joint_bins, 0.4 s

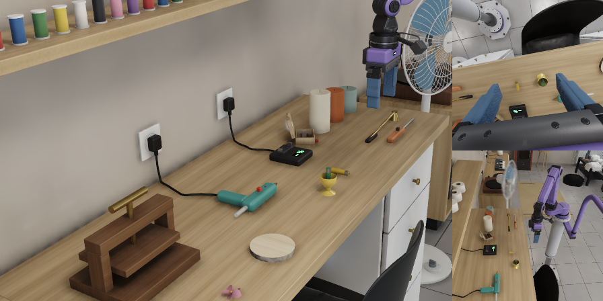R joints -22 -37 10 112 0 58 59, 288 326 265, 0 0 -100, 0 100 0, 94. Camera -200 1686 732, 53 -76 -39, -83 -55 -4

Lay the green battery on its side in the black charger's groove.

125 130 144 116 126 133 117 146
